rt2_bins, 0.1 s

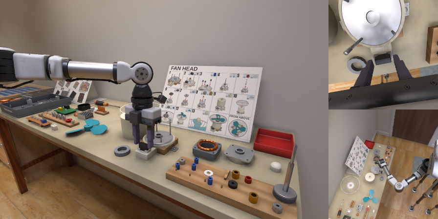R 710 24 854, -6 0 -100, 0 -100 0, 46. Base. Camera 314 -320 1140, 79 52 -32, 54 -84 -3

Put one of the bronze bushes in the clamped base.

0 126 118 134 128 124 128 149 128 128 128
